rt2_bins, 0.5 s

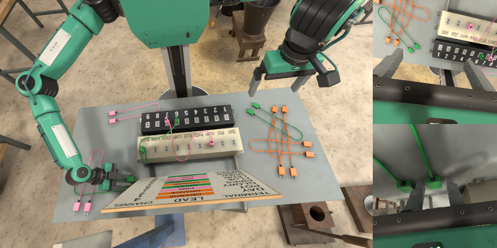R 668 -272 16, 2 63 -77, -100 3 0, 38. L 544 277 416, 0 0 -100, 0 -100 0, 110. Camera 818 36 818, -44 -2 -90, 9 99 -7

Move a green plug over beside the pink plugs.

0 127 127 132 128 128 129 255 128 128 128 128 128 128 0
